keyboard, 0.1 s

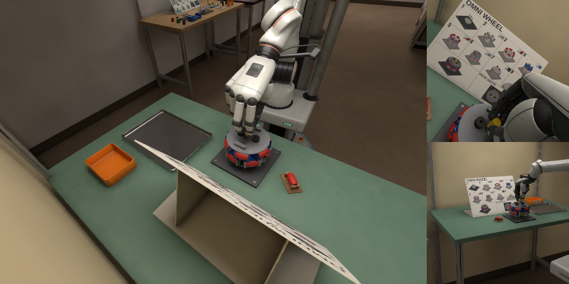R 89 410 471, -6 99 -8, -62 -10 -78, 8, tips 22 52 175, 33 80 177, 8 82 177, -14 58 83, -30 58 75. Camera 555, -4 71 71, 100 5 0

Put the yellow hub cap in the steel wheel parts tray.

> r5 x8 thumb 0 -1 1 middle 0 1 0 ring 0 1 -2
